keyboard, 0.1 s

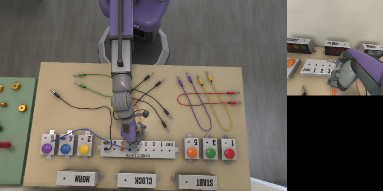R -5 977 43, 50 86 -6, -33 13 -94, 8, tips 18 29 104, 18 67 105, 6 36 86, -9 31 78, -18 32 70. Base. Camera 1120, 0 97 23, 100 0 0

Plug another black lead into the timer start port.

> d17 f1 w10 e4 j1 x1
